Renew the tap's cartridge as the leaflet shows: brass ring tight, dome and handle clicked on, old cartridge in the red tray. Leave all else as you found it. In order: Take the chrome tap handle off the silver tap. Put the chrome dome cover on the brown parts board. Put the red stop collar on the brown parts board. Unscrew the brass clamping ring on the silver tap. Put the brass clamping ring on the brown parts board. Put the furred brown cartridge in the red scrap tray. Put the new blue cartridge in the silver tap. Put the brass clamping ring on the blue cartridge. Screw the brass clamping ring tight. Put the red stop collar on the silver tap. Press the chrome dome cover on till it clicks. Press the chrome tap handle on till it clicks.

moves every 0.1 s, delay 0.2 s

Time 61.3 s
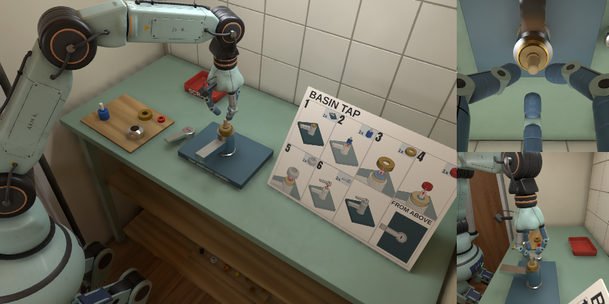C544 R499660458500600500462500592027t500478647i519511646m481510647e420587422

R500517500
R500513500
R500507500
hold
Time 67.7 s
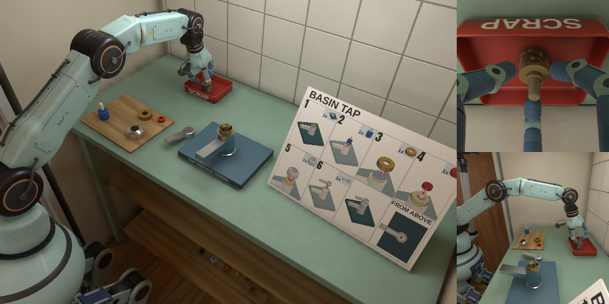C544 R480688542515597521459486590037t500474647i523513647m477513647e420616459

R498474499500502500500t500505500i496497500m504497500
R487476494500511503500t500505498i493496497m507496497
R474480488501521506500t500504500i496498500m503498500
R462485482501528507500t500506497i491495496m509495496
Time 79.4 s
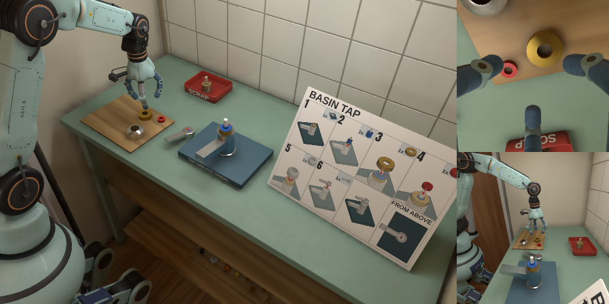C544 R431684504500600499476501597063t500461647i534520646m466520647e397582435

hold
hold
R500500500500500501500
R500500500
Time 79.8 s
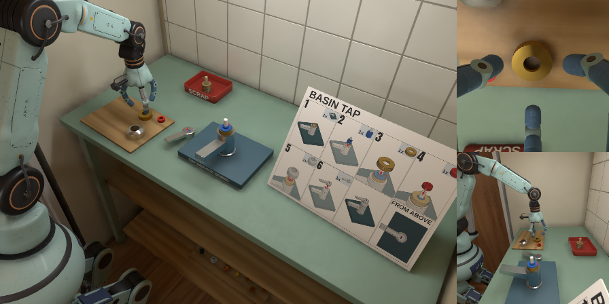C544 R429687505501600500462500592063t500461647i534520646m466520647e397582436

hold
R500501500
R500508499
R500515499
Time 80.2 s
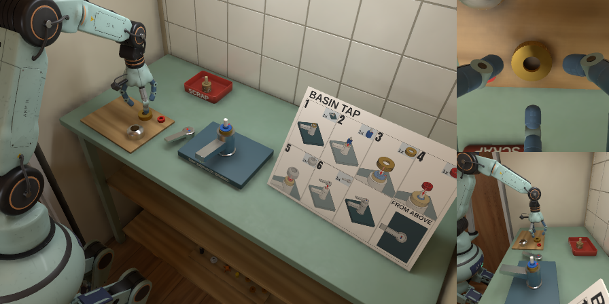C544 R429687505500600500462500592063t500461647i534520646m466520647e397582436

R501521499
R501521500
R500516500
R499508500t500505500i496498500m505497500
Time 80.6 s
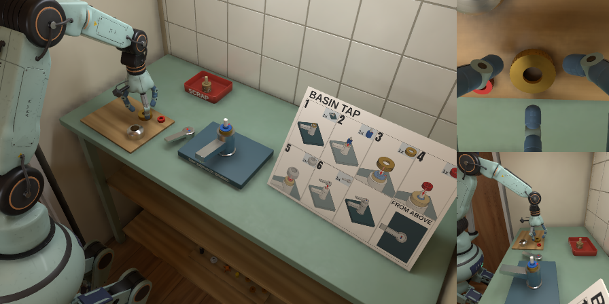C544 R429696505500600500462500592063t500461647i534520646m466520647e399585439

R500503500
Rt500505500i496498500
Rt500505500i496498500m505497500
Rt500505500i496498500m505497500
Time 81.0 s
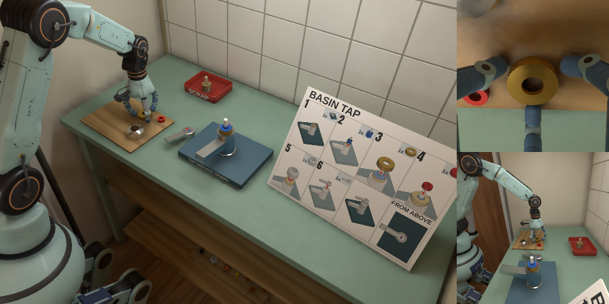C544 R429698505500600500462500592054t500466647i531518646m470517647e399585440

Rt500505500i496498500
Rt500505500i496498500m505497500
Rt500501500i496498500m501499500
Rt500506498i493496498m508495497
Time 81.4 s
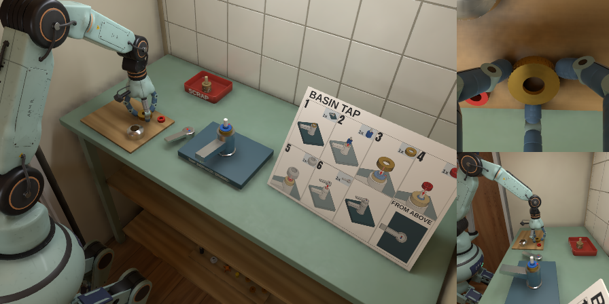C544 R429698505500600500462500592045t500470647i527516647m474515647e399585440

Rt500519492i477487489m524486488
Rt500530485i465479478m536479476
Rt500533482i462478473m538478472
R500499500t500532483m537478473
R500493500
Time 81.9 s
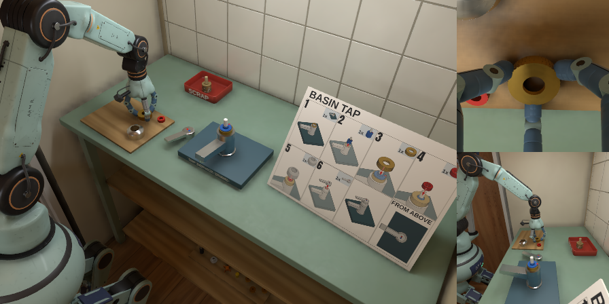C544 R429698505500600500462500592040t500472646i526515646m477514646e399585440

R500486500i463477474
R500477500m537479474
R501471499500499500500
R509466494500492500500
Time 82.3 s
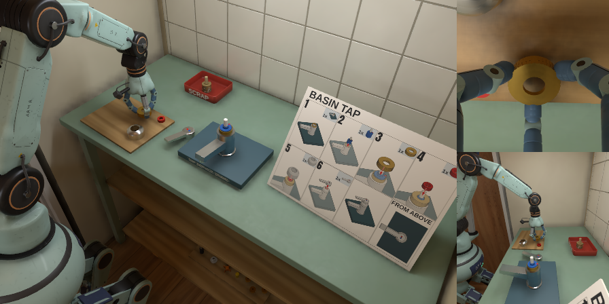C544 R429692505500600500462500592040t500473646i525515646m477514646e398584437

R519463488499484500500
R528467482499480500500
R535472478500479500500
R538477475500479500500
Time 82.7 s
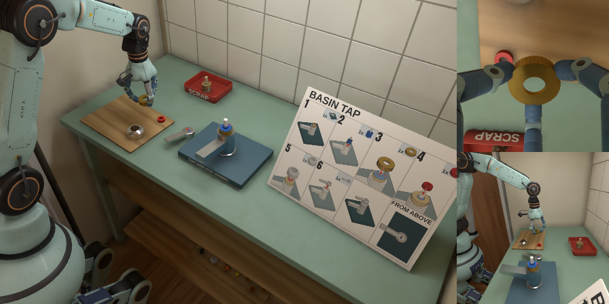C544 R437677500500600500444500583040t500473646i526515646m477514646e397580430

R540479474499479499500
R540483474499479499500
R541485473499479499500
R541486473499479499500
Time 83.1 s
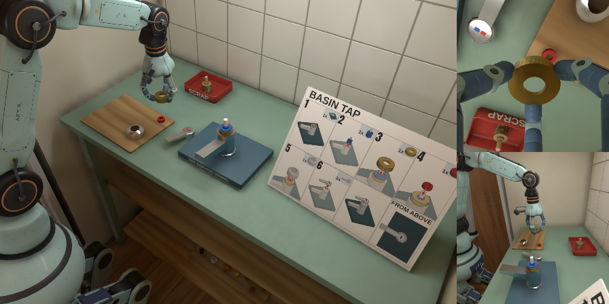C544 R454668488500600500421499561040t500473646i526515646m477514646e399578426

R541487473499479500500
R541489473499479500500
R543489473500479499500
R542491473500479499500
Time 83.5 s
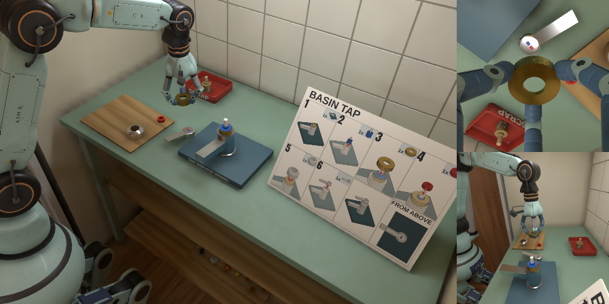C544 R472662476499600500405499533040t500473646i526515646m477514646e405580424

R542493472499479499500
R541496473499480500500
R538499475499481500500
R528504482500485499500
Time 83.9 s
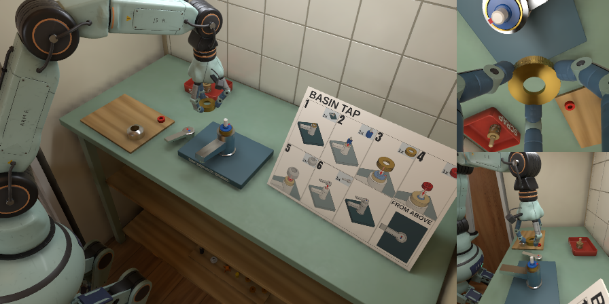C544 R490659464499600500400499502040t500473646i526515646m477514646e414584423

R517507489500490499500
R508505495
hold
hold
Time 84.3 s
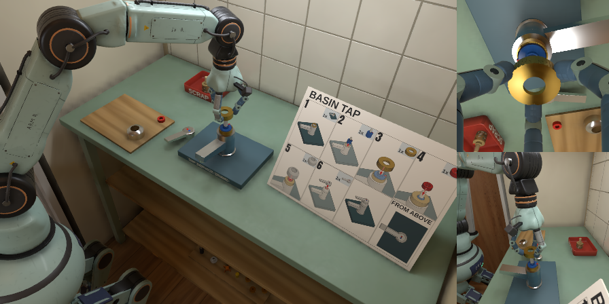C544 R498661458500600500401500486040t500473646i526515646m477514646e420587422

hold
R500510501
R500520501
R500524501500499500500t500531484i463476474m536478474
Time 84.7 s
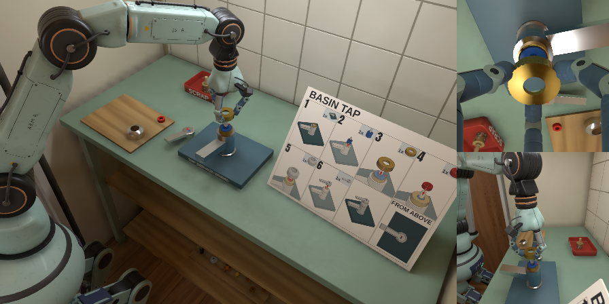C544 R499662458500600500401500486040t500473646i526515646m477514646e420587423

R500522500
R500516500
R500510500500504500500
R499505500500525500500
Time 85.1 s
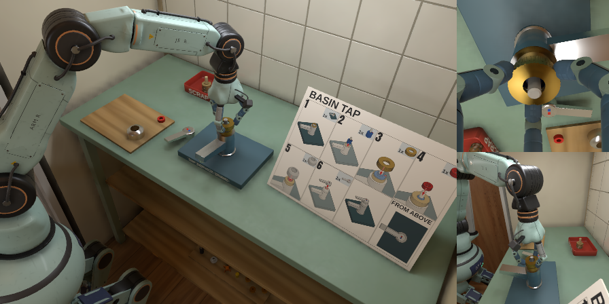C544 R499672458500600500401500485040t500472646i526515646m477514646e422589423

R500502500500547499500
R500501500501557500500
R500501500501559500500
R499501500500560500500
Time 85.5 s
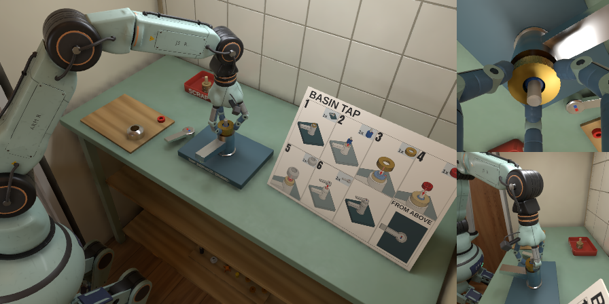C544 R499673458500600500409500541040t500472646i526514646m477514646e422589423

R499501500500559500500
R499501501501559500500
R499501501501559500500
R499501501501559500500
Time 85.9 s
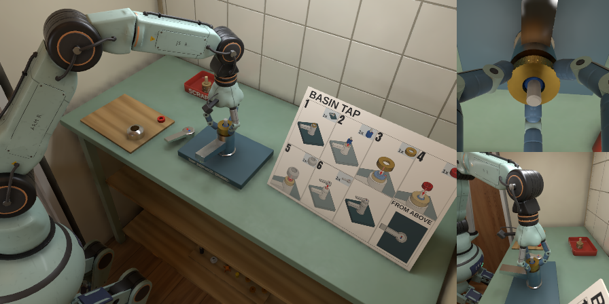C544 R499673458500600500475500597040t500472646i526514646m477514646e422589423

R499501501501559500500
R499501502501558500500
R499501502500559500500
R499501502500560500500
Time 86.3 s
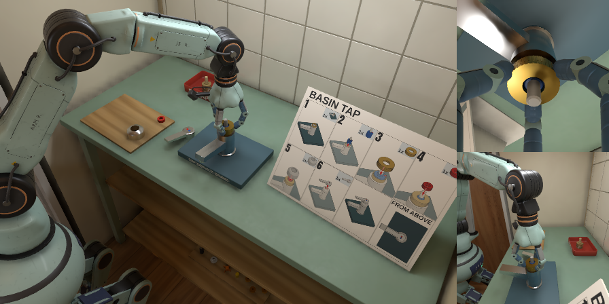C544 R499673458500600500559500581040t500472646i526514646m477513646e422589423

R499501503501558499500
R499501503501558499500
R500501503501559500500
R500501503501558500500
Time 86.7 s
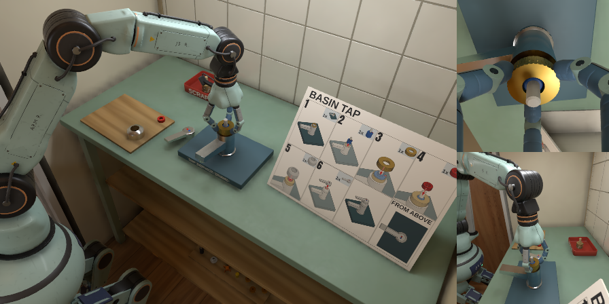C544 R499673458500600500600500504040t500472646i525515646m476513646e422589423

R500501503501559499500
R501501503500558499500
R501501502500559500500
R501501502501559499500
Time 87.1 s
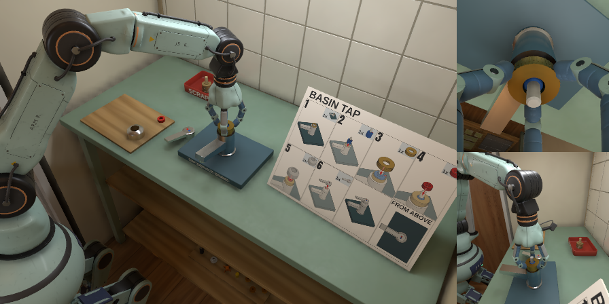C544 R498673458500600500567500426040t500472646i525515646m476514646e422589423

R501501502501558499500
R501501502500558500500
R501501502500558500500
R501501501500558499500
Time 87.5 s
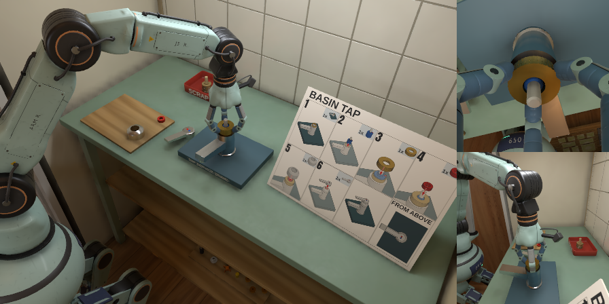C544 R498673458500600500484500401040t500472646i526515646m477514646e422589423

R501501501500555499500
R501501501500534500500
Rt500531483i464476474m535478475
hold
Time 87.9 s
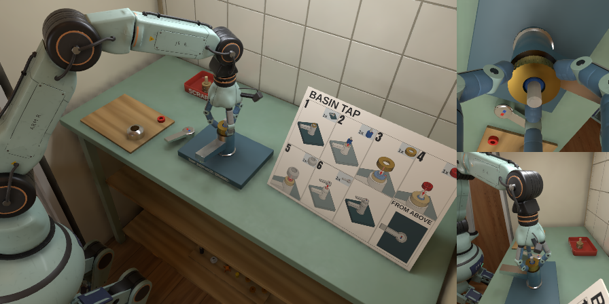C544 R498673458500600500422500437040t500472646i526515646m477514646e422589424

hold
R501501500500500500500t500517493i479487490m520487490
Rt500500501i499500500m501500500
Rt500498500i501501500m498501500
Rt500496500i503502500m497502500
Rt500494500i504502500m494503500
Rt500494500i505502500m494503500
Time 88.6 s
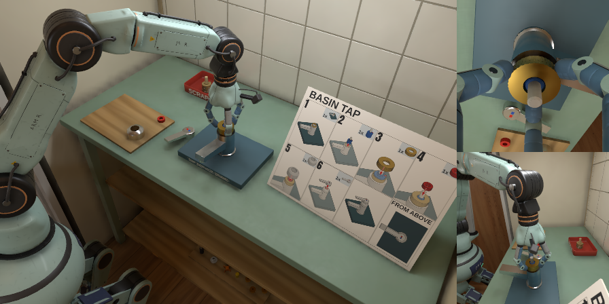C544 R499673458500600500421500438045t500470646i528516646m475516646e422589424

Ri502501500
Rm498501500
R500500500500487500500t500498500i501501500m498500500
R500500500500463500500
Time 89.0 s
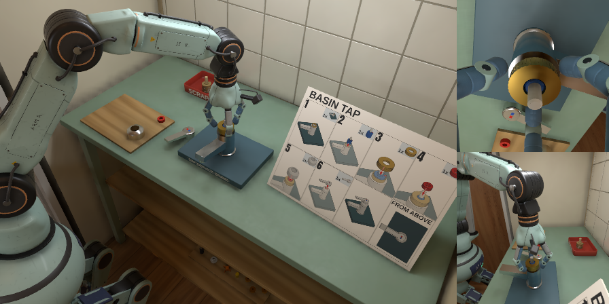C544 R499673458500600500421500438056t500464646i532518646m469518646e422589424

R500499500500447500500
R500499499500442500500
R500499499500442500500
R500499500500442500500
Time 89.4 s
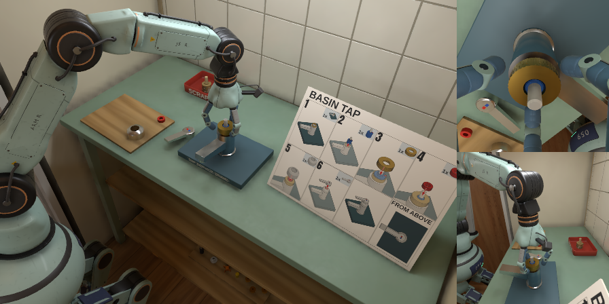C544 R499673458500600500468500405059t500463646i532519646m468518646e422589423

R500499500499441500500
R500500500499442500500
R500500500500441500500
R500500500500441501500
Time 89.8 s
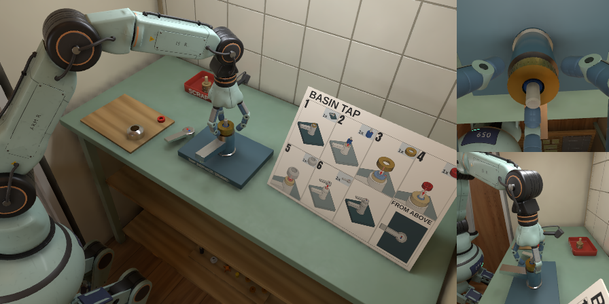C544 R499673458500600500553500415059t500463646i532519646m468518646e422589423

R500500500499442500500
R500500500499442500500
R500500500500442500500
R500500500500441501500
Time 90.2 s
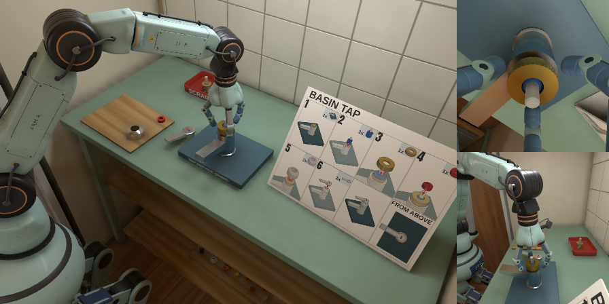C544 R499673458500600500599500488059t500463646i532519646m468518646e421589423

R500500500499442500500
R500500500499441500500
R500500500499441500500
R500500500500442500500
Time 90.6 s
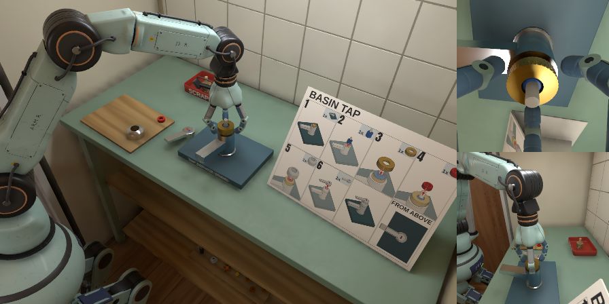C544 R499673458500600500572500569059t500463646i532519646m468518646e421589423

R500500500500442500500
R500500500499441500500
R500500500499442500500t500502500i497498500m504498500
R500500500499442500500t500510498i487493497m513493497
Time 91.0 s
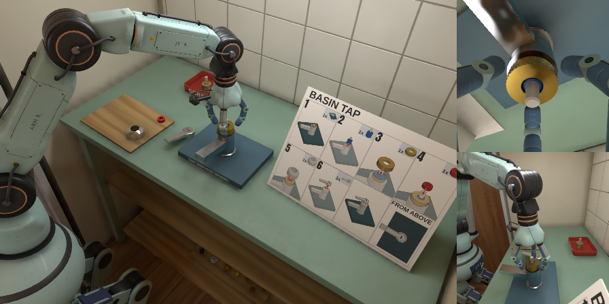C544 R499673458500600500492500600059t500463646i532519646m468518646e421588423

R500500500499455500500t500504500i496498500m504498500
R500500500500478500500t500503501i497498501m503498501
Rt500498501i501499501m500501501
Rt500512496i484490494m516491494
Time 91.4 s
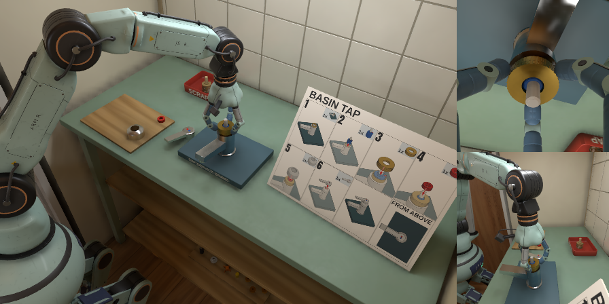C544 R499673458500600500427500569046t500468646i526516646m474515646e421589423

Rt500524490i470482483m530483483
Rt500531485i463479475m538479474
Rt500529486
Rt500528486m536480475
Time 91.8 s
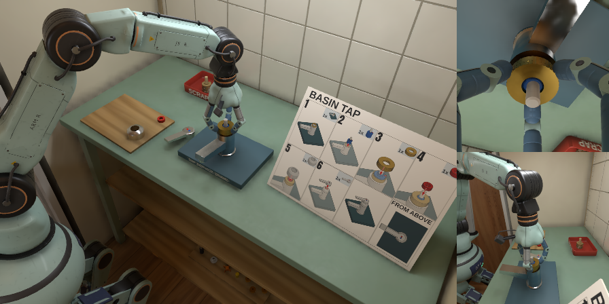C544 R499673458500600500426500568041t500471645i525514645m475513646e421588423

R499499500500510500500
R499499500500527500500
R500499500500541500500
R500499500501551500500
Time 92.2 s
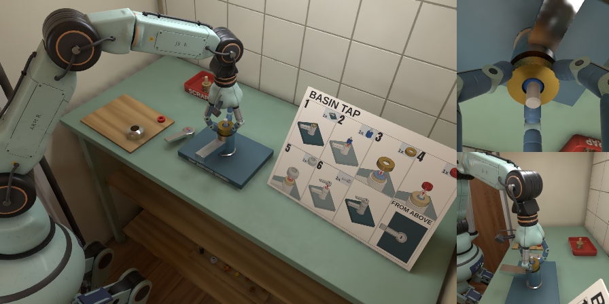C544 R499673458500600500441500580040t500472645i525514645m476514645e421588423

R499500500501555500500
R499499500500557500500
R499499500500558500500
R500499500501557500500
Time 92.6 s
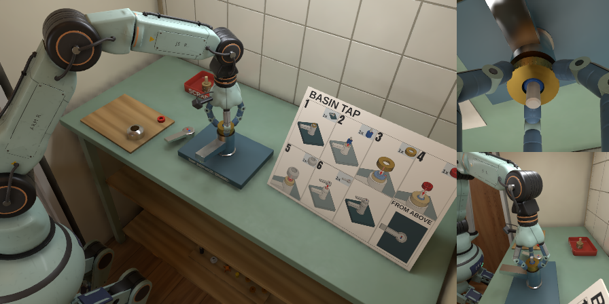C544 R499673458500600500517500599040t500472645i525514645m476514645e422589423

R500499500501556500500
R500499501501557500500
R500499501500557500500i463481475m536480475
R500499500500558500500
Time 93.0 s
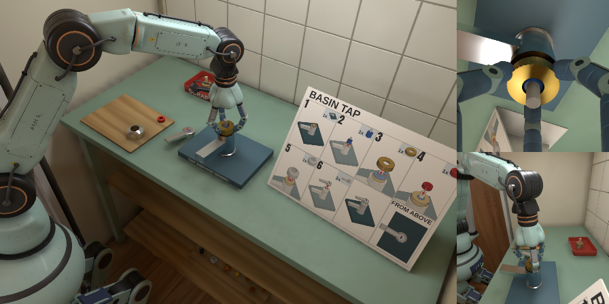C544 R499673458500600500585500552040t500472645i525514645m476514645e422589423

R500499501501557499500
R500499501501556499500
R500499500500557500500
R500499500500558500500
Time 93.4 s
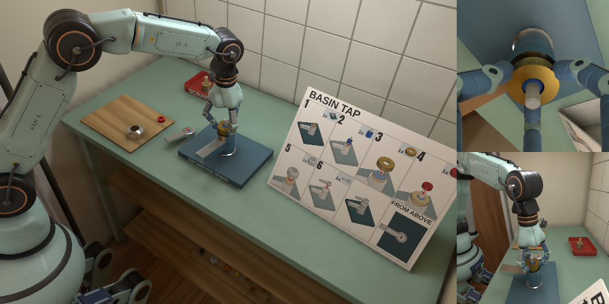C544 R498673458500600500595500469040t500472645i525514645m475514645e422589423

R500499500501557499500
R500499500501557499500
R500499500500557500500
R500499500500557500500
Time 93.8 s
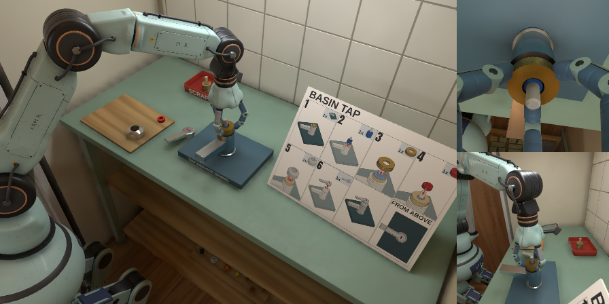C544 R498673458500600500539500408040t500472645i525514645m476514645e422589423

R500499500500555499500
R500499500500548499500
R500499500500535500500
R500499500500516500500
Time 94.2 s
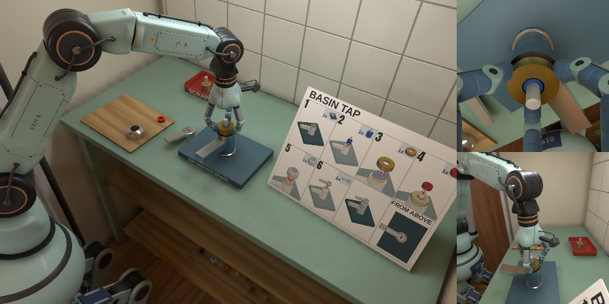C544 R499673458500600500461500408040t500472645i525514645m476514645e422589423

Ri463482475m537481475
hold
hold
hold
hold
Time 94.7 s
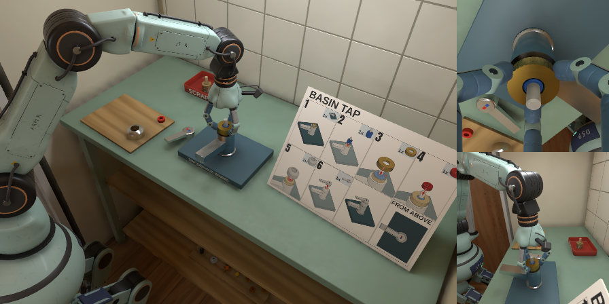C544 R499673458500600500448500414041t500472645i525515646m475514646e422589423

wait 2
Rt500514494i479490490m521489490
Rt500501500i499500500m501500500
Rt500498500i502501500m498501500
Rt500496500i503502500m497502500
R500499500
hold
Ri502501500m498501500
Rt500498501m497501501
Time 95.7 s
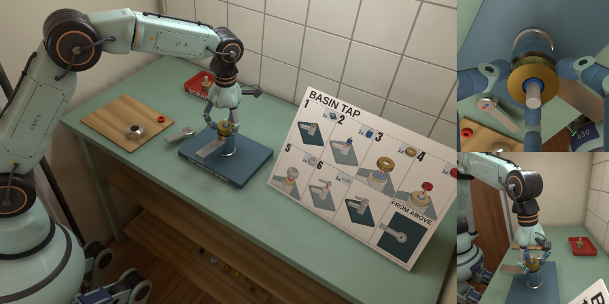C544 R499673458500600500448500415048t500468645i528517646m472516646e422589423

R500500500500487500500t500496502i503502501m496502501
R500500500500464500500i503501501
R500500500500447500500t500497501i503501501m498502500
R500500499500442500500t500498500
